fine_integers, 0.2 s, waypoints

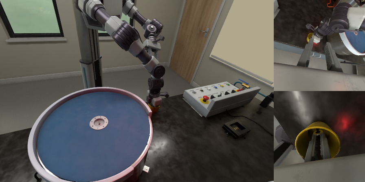R 576 -272 3, 6 6 -100, 69 -73 0, 8. L 507 -151 289, 44 -68 -59, -67 -68 28, 34. Camera 661 -908 610, -25 77 -59, 92 37 9
57622,-27174,309,-28834,-11487,-1294,829,50701,-15110,28866,22667,-7455,9452,3375

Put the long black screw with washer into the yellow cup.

57639,-27198,268,-28832,-11484,-1287,1845,50706,-15106,28852,22670,-7453,9450,3375
